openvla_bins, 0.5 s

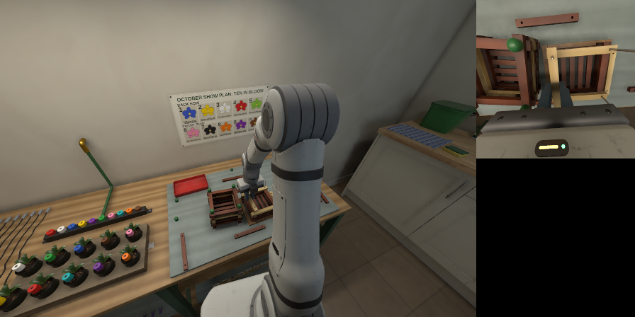R 53 183 753, 0 79 62, 93 -22 29, 15. Camera 726, 0 -79 -62

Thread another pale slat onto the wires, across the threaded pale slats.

128 145 141 128 128 128 2
